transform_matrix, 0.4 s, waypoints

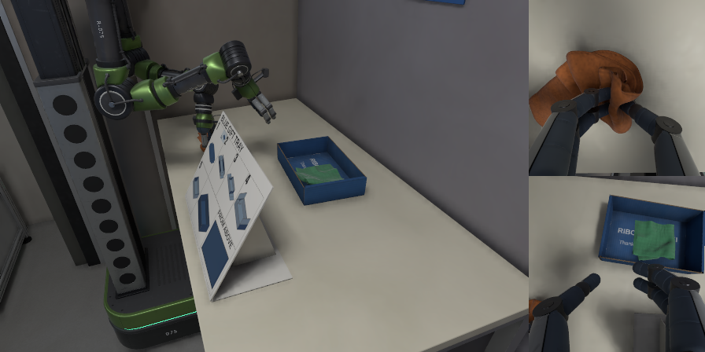R 462 -224 201, 50 0 -87, 16 -98 9, 42, tips 0 -30 145, 12 29 147, -12 29 146. L 300 -32 31, 13 22 -97, -50 -83 -25, 5, tips 0 10 145, 12 -13 146, -12 -12 146. Base. Camera 156 -1223 625, 24 81 -53, 95 -30 -4
right matrix: 0.854 0.156 0.497 0.462 0.178 -0.984 0.004 -0.224 0.489 0.085 -0.868 0.201; gripper: 0.042; thumb: 0.000 -0.030 0.145; index: 0.012 0.029 0.147; middle: -0.012 0.029 0.146
left matrix: 0.856 -0.501 0.126 0.300 -0.517 -0.828 0.219 -0.032 -0.005 -0.252 -0.968 0.031; gripper: 0.005; thumb: 0.000 0.010 0.145; index: 0.012 -0.013 0.146; middle: -0.012 -0.012 0.146
base: 0.000 0.000 0.000

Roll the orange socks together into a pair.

right matrix: 0.854 0.156 0.497 0.462 0.178 -0.984 0.003 -0.224 0.490 0.086 -0.868 0.201; gripper: 0.043; thumb: 0.000 -0.031 0.146; middle: -0.012 0.030 0.147
left matrix: 0.891 -0.455 -0.005 0.300 -0.455 -0.890 -0.022 -0.030 0.005 0.022 -1.000 0.049; gripper: 0.000; thumb: 0.000 -0.001 0.140; index: 0.012 -0.003 0.143; middle: -0.012 -0.002 0.143
